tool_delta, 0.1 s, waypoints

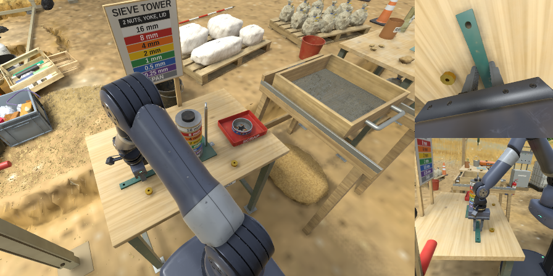R -276 764 450, 1 100 0, -50 1 87, 25. Base. Camera 779, 0 76 65, 100 0 0

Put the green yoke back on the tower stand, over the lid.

R498499492500500500475 B500500500
